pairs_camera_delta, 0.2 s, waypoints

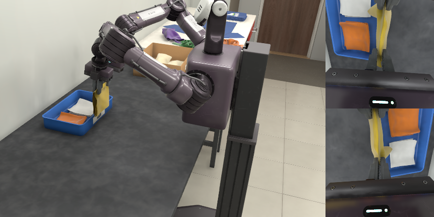R -254 -117 1641, -26 88 39, -92 -34 16, 3. L -283 -77 1557, -19 80 58, 93 34 -16, 11. Base. Camera 845, 6 -89 -45

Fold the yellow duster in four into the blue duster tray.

R: position x=+0 y=+0 z=+0 rotation rx=+0.2 ry=+0.0 rz=+0.0 grip=-3 | L: position x=+0 y=+0 z=-1 rotation rx=-0.1 ry=+0.6 rz=+0.2 grip=-3 | base forward=+25 left=-78 turn_left=+0.0
